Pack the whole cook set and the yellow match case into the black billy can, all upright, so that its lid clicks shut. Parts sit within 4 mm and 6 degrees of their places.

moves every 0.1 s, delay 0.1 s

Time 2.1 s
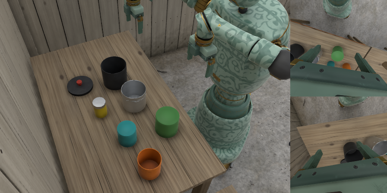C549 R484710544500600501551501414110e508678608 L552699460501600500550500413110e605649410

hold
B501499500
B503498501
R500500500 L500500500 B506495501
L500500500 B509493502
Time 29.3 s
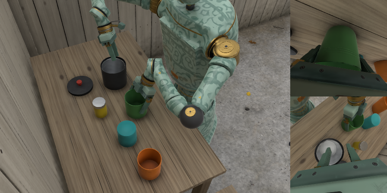C549 R463725503527589463489465407049e440688593 L485760460458587473555500416104e543717410

L501503501
L501502501500500499500
hold
hold
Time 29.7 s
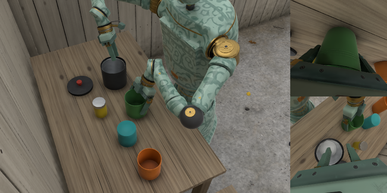C549 R463725503527589463489465407049e440688593 L486761460459587473555500416110e543717410

L502496501
L504491502
L508483505
L512473508
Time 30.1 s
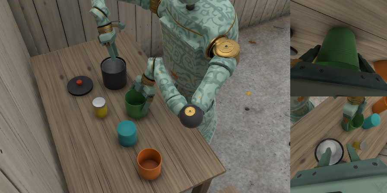C549 R463725503527589463489465407049e440688593 L487759460459587473555500416110e542716410

L515464508
L514459503501499500500
R502500498 L512461492502496498500e506464491
R504501494501500501500 L510469478504494496500
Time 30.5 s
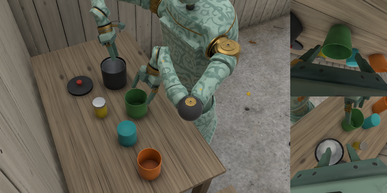C549 R463725502527589463489465407049e440688593 L493742461459587473556501417110e540699408

R508505487503500503500 L508478464506492495500
R513508479506499505500 L508485453507489494500
R518512470508499506500 L508490448508488494500
R522514463510499507500 L508492446508488493500e543504485
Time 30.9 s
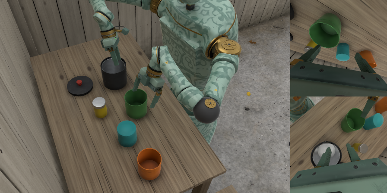C549 R468729494522593471492472404049e438685580 L496735443470593477567503426110e557695400

R525516459511499508500 L508492445508488493500
R526516458511499509500 L508491445508488493500
R526516458511499509500 L508491445508488494500
R525515459510499509500 L508491446508488494500
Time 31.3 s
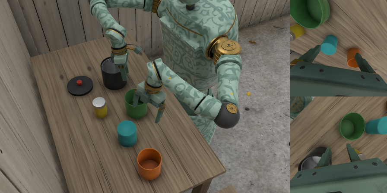C549 R477735479512598485496485401049e441680557 L499733423482597484578504437110e568696397

R522515463509499508500 L508491446508488494500
R518515470507500507500 L508491447507488493500
R513513479505500505500 L508491450507489493500e501496500
R508509488503500502500 L506492457506490495500
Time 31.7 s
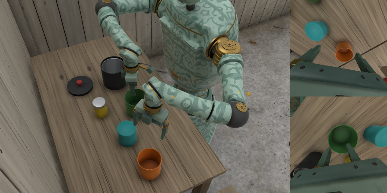C549 R486742464501600499497499400049e455677529 L502729397495600495589502454110e575693396

R504505495 L504494467504492496500
R501502499 L503496479502495497500
L502497490
L501498496500499499500
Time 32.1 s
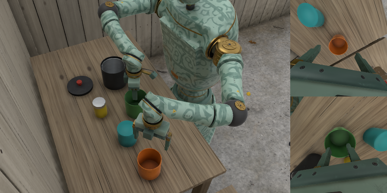C549 R486743462500600500497500400049e456678527 L504727387500600500592500461110e574691396

hold
L500500501
hold
hold
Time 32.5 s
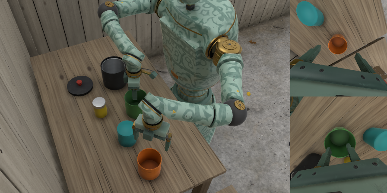C549 R486743462500600500498500400049e456678527 L504727387500600500592500462110e573691396

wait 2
R501501499
R501503498
R502506497e501508496
R502509497
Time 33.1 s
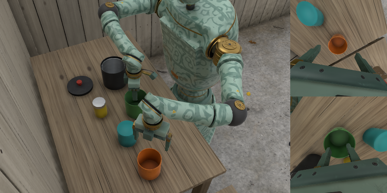C549 R487745461500600500497500400049e456680526 L504727387500600500592500462110e573691396

R501512499
R501514500
R501514501
R500514500
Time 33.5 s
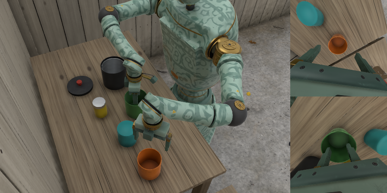C549 R487751461500600500498500400049e456684525 L504727387500600500592500462110e573691396

R500514500
R500515501500500501500
R501514501
R501512500
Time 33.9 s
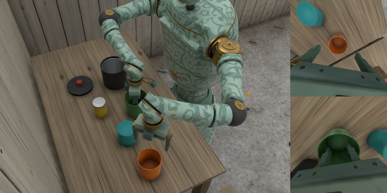C549 R487756461500600500498500400049e456687525 L504727387500600500592500462110e573691396

R500509500
R500506500
hold
R501500501500500500520
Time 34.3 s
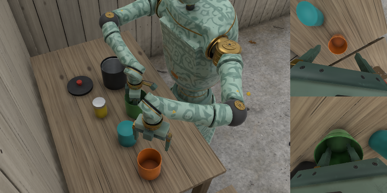C549 R487760461500600500498500400049e456689524 L504727387500600500592500462110e573691396

hold
hold
R500499500
hold
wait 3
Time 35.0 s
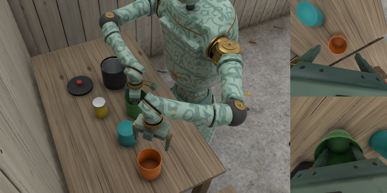C549 R487760461500600500498500400067e456689524 L504727387500600500592500462110e573691396

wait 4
R501499501
hold
hold
hold
R500493501 L500504499
R499485502 L499509498
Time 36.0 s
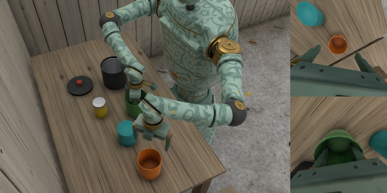C549 R487759461500600500498500400067e456689524 L504727387500600500592500462110e573691396

R497475506 L499519495
R494467512 L499527493499500500460
R489460519 L499532492499500501460
R485457525 L499531492500500501460
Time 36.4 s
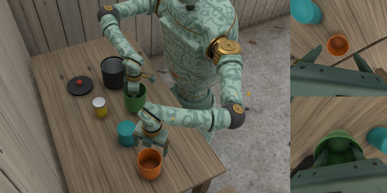C549 R484746465500600500498500400067e454680530 L503738384500600500592500462072e573697396

R483456529e487473532 L500523495500500500467
R482457531e487476536 L500514498
R481462533 L500506500
R480469534 L500502500
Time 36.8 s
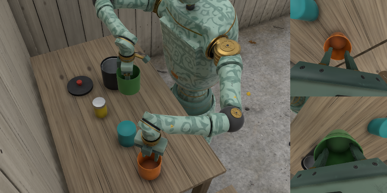C549 R478731476500600499498499400067e449671540 L503745382500600500592500462039e573701396

R479477536
R477485540
R474493544
R472498546
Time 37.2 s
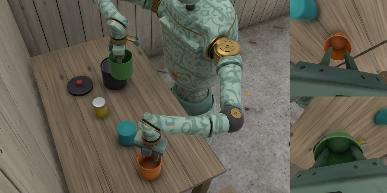C549 R467722494500600500498500400067e444666562 L503746382500600500592500462039e573701396

R475502542e492511544
R480504534
R487505523
R492504514
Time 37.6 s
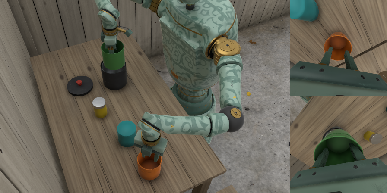C549 R459724508500600500498500400067e442670578 L503746382500600500592500462039e573701396

R497502506
hold
hold
hold
hold
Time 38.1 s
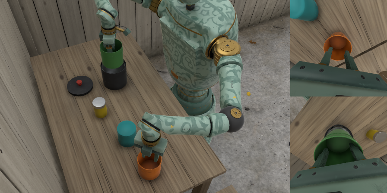C549 R458724509500600500498500400067e442670580 L503746382500600500592500462039e573701396

R500503501 L500501501
R500507501 L499504501
R500513500 L498509501
R500517500 L499513501
R500520500 L500516501
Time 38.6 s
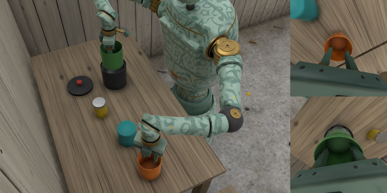C549 R458728509500600500497500400067e441673579 L502748383500600500592500462039e573703396

R500521501 L500515500
R500524501 L500516500
R500528500 L500516500
R501533500 L500516501
